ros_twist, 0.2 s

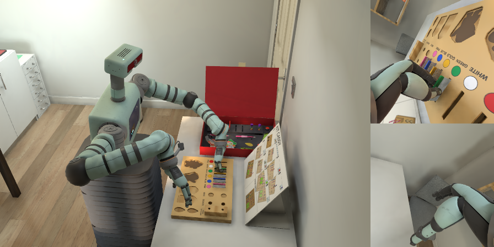R 400 -473 349, 0 0 -100, 64 -77 0, 81, tips 13 -10 103, 18 89 104, 3 90 105. L 516 -14 44, 17 -7 -98, 10 99 -6, 0, tips 13 -32 104, 18 -45 106, 3 -44 106. Base. Camera 562 -1288 1266, -13 80 -59, 99 14 -4

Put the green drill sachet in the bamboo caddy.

right_twist: {linear: {x: 0.000, y: 0.000, z: 0.000}, angular: {x: 0.00, y: 0.00, z: 0.00}}
right_gripper: {position: 0.081}
right_thumb: {thumb_x: 0.000, thumb_y: 0.000, thumb_z: 0.000}
right_index: {index_x: 0.000, index_y: 0.000, index_z: 0.000}
right_middle: {middle_x: 0.000, middle_y: 0.000, middle_z: 0.000}
left_twist: {linear: {x: 0.000, y: 0.000, z: 0.000}, angular: {x: 0.00, y: 0.00, z: 0.00}}
left_gripper: {position: 0.000}
left_thumb: {thumb_x: 0.000, thumb_y: 0.000, thumb_z: 0.000}
left_index: {index_x: 0.000, index_y: 0.000, index_z: 0.000}
left_middle: {middle_x: 0.000, middle_y: 0.000, middle_z: 0.000}
cmd_vel: {linear: {x: 0.000, y: 0.000}, angular: {z: 0.00}}
